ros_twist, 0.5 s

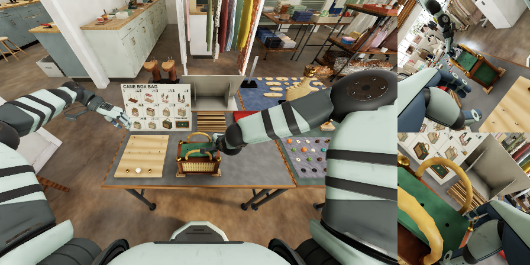R 469 -67 160, 1 13 -99, 100 -1 1, 46, tips 13 0 105, 12 78 106, 5 38 53, -9 36 47. L 523 331 249, -4 -18 -98, 14 97 -18, 30, tips 12 -18 104, 20 -60 105, 6 -61 105, -9 -34 56. Base. Head 0 50. Camera 132 2 684, 64 0 -77, 0 -100 0

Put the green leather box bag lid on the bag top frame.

right_twist: {linear: {x: 0.001, y: -0.001, z: -0.008}, angular: {x: 0.00, y: 0.00, z: 0.00}}
right_gripper: {position: 0.030}
right_thumb: {thumb_x: 0.000, thumb_y: 0.000, thumb_z: 0.000}
right_index: {index_x: 0.000, index_y: 0.000, index_z: 0.000}
right_middle: {middle_x: 0.000, middle_y: 0.000, middle_z: 0.000}
right_ring: {ring_x: 0.000, ring_y: 0.000, ring_z: 0.000}
left_twist: {linear: {x: 0.000, y: 0.000, z: 0.000}, angular: {x: 0.00, y: 0.00, z: 0.00}}
left_gripper: {position: 0.030}
left_thumb: {thumb_x: 0.000, thumb_y: 0.000, thumb_z: 0.000}
left_index: {index_x: 0.000, index_y: 0.000, index_z: 0.000}
left_middle: {middle_x: 0.000, middle_y: 0.000, middle_z: 0.000}
left_ring: {ring_x: 0.000, ring_y: 0.000, ring_z: 0.000}
cmd_vel: {linear: {x: 0.000, y: 0.000}, angular: {z: 0.000}}
head: {pan: 0.00, tilt: 0.00}
